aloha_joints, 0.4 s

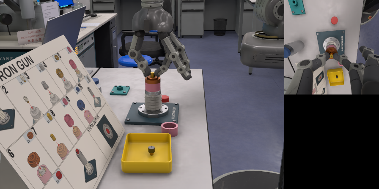R joints -25 37 45 90 -50 77 -129, 389 489 144, 0 0 -100, -100 -5 0, 9, tips 0 -18 176, 30 94 176, 0 14 177, -30 103 174. Torso joints 738. Camera 109 1430 427, 30 -89 -34, -95 -31 -2
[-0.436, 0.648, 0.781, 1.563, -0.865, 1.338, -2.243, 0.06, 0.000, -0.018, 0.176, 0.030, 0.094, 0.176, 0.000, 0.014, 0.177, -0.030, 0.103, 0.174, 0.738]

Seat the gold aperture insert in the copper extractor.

[-0.436, 0.648, 0.781, 1.563, -0.866, 1.337, -2.242, 0.10, 0.000, -0.022, 0.176, 0.030, 0.094, 0.176, 0.000, 0.018, 0.178, -0.030, 0.104, 0.174, 0.738]
